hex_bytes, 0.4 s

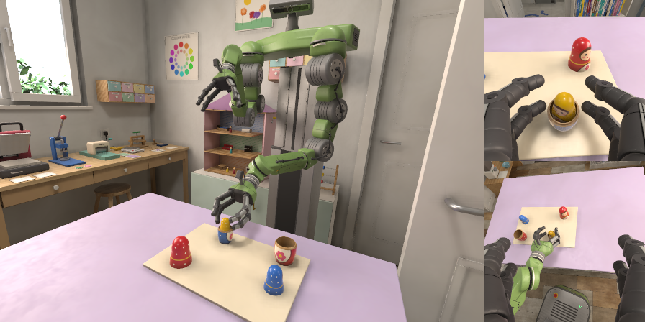R -85 -1 862, -14 75 -64, -92 14 37, 126, tips 18 -74 147, 18 74 147, -18 74 147, -18 -74 147. L -37 343 642, -47 47 -74, -84 1 54, 49, tips 18 32 147, 18 -32 147, -18 -31 146, -18 31 146. Base. Camera 426, 1 24 97, 100 -4 0

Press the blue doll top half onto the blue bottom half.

8008008008008008000008008008008008008008008008008008008009CB68D77F8A479C7919CB80080080080080080080080080080080C806800800800
